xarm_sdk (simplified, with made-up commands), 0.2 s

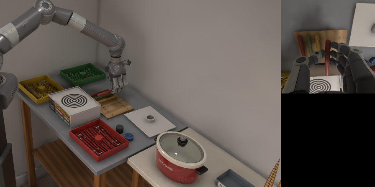R 442 -545 122, 2 -5 -100, -81 -58 2, 12, tips 0 -20 175, 30 16 178, 0 16 178, -30 16 178. Base. Camera -1216 -614 1085, 86 -4 -51, 1 -99 10
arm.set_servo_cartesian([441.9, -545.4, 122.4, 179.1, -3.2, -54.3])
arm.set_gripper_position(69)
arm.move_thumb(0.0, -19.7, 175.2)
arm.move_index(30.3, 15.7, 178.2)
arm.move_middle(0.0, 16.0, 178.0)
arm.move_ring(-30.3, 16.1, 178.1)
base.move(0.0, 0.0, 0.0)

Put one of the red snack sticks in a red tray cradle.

arm.set_servo_cartesian([412.6, -539.9, 149.3, 180.1, -8.1, -61.9])
arm.set_gripper_position(0)
arm.move_thumb(0.0, -12.7, 172.7)
arm.move_index(30.3, 12.1, 177.2)
arm.move_middle(0.0, 13.0, 177.2)
arm.move_ring(-30.3, 13.0, 177.2)
